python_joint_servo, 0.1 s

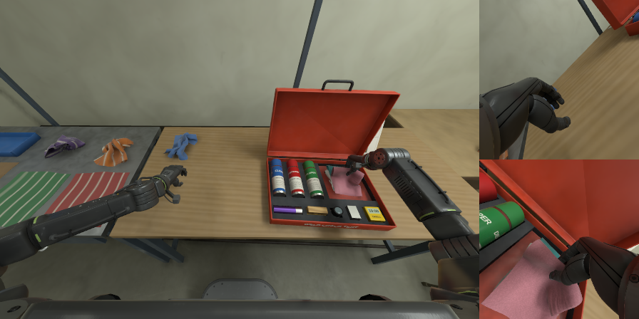R joints 27 54 -23 74 56 -57 3, 554 -475 70, -8 0 -100, 99 -6 -8, 0, tips 13 29 105, 19 42 106, 2 41 107, -10 39 103, -24 40 92. L joints 35 67 -66 121 2 -44 74, 496 230 102, 33 -6 -94, -92 17 -34, 24, tips 12 -21 104, 18 -58 105, 3 -57 105, -10 -58 102, -23 -60 91. Torso joints 770. Base. Head 0 49. Camera 131 0 638, 66 0 -75, 0 -100 0
right.servo_j([0.473, 0.951, -0.400, 1.283, 0.978, -0.993, 0.049])
right.gripper.move(0.000)
right.move_thumb(0.013, 0.029, 0.105)
right.move_index(0.019, 0.042, 0.106)
right.move_middle(0.002, 0.041, 0.107)
right.move_ring(-0.010, 0.039, 0.103)
right.move_little(-0.024, 0.040, 0.092)
left.servo_j([0.607, 1.166, -1.159, 2.118, 0.038, -0.772, 1.284])
left.gripper.move(0.024)
left.move_thumb(0.012, -0.021, 0.104)
left.move_index(0.018, -0.058, 0.105)
left.move_middle(0.003, -0.057, 0.105)
left.move_ring(-0.010, -0.058, 0.102)
left.move_little(-0.023, -0.060, 0.091)
torso.move(0.770)
base.move(0.000, 0.000, 0.000)
head.move(0.002, 0.851)

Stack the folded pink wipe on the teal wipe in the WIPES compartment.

right.servo_j([0.576, 0.882, -0.445, 1.148, 0.962, -1.036, -0.014])
right.gripper.move(0.001)
right.move_thumb(0.014, 0.046, 0.100)
right.move_index(0.017, 0.034, 0.103)
right.move_middle(0.003, 0.035, 0.104)
right.move_ring(-0.010, 0.039, 0.102)
left.move_index(0.018, -0.057, 0.105)
left.move_middle(0.004, -0.058, 0.105)
head.move(0.004, 0.850)
